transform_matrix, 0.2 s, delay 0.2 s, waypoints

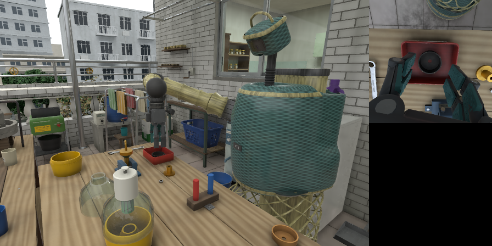R 554 -93 81, 0 1 -100, 5 100 1, 64. Camera 776 768 390, -36 -90 -25, -93 37 0
matrix: -0.999 0.047 0.001 0.554 0.047 0.999 0.008 -0.093 -0.001 0.008 -1.000 0.081; gripper: 0.064

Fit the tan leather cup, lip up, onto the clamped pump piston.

matrix: -0.999 0.047 -0.001 0.535 0.047 0.999 0.007 -0.032 0.001 0.007 -1.000 0.141; gripper: 0.080
